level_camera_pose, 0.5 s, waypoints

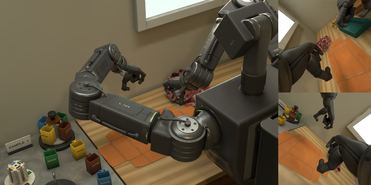R 68 946 1319, -9 99 14, -55 -17 82, 28, tips 13 12 90, 13 68 91, 5 37 62, -8 34 56, -18 33 50. L -70 942 1397, 0 100 0, -75 0 -66, 28, tips 13 -11 90, 13 -68 91, 5 -36 63, -8 -34 56, -17 -33 50. Base. Camera 1186, -3 57 82, 100 5 0
R517736580491599514445483582028t500500500i500500500m500500500r500500500l500500500 L483735599500600500425500434028t500500500i500500500m500500500r500500500l500500500 B500500500

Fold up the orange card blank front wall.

R517766580491598515445483582027m500500499r500500499l501500500 L483767599500600500425500434029t500499500i500501500
